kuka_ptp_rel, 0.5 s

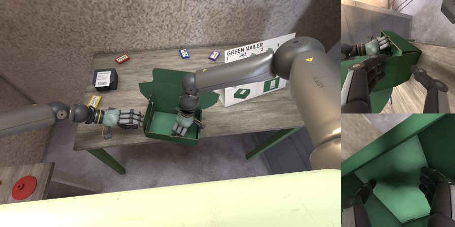R joints 82 22 -120 94 -57 -9 21, 471 -110 819, 0 1 -100, -76 64 1, 99, tips 0 -60 144, 23 58 146, 0 57 146, -23 57 147. L joints 66 54 -107 93 -17 36 40, 470 111 905, -4 -88 -47, 3 47 -88, 57, tips 0 38 145, 23 -33 146, 0 -36 146, -23 -37 147. Torso joints 827. Base. Head -6 58. Camera 121 -5 1539, 52 -5 -85, -10 -100 0

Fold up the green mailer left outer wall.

R: PTP_REL {A1 -0.02, A2 0.02, A3 -0.02, A4 -0.08, A5 0.06, A6 0.05, A7 -0.10}
R: GRIP(84.3)
R: SET_thumb({thumb_x 0.0, thumb_y 2.7, thumb_z -0.1})
R: SET_index({index_x 0.0, index_y -0.9, index_z -0.4})
R: SET_middle({middle_x 0.0, middle_y -1.1, middle_z -0.8})
L: PTP_REL {A1 2.17, A2 -2.63, A3 -1.56, A4 -3.90, A5 -3.11, A6 4.97, A7 -3.08}
L: GRIP(57.6)
L: SET_index({index_x 0.0, index_y -4.0, index_z 0.7})
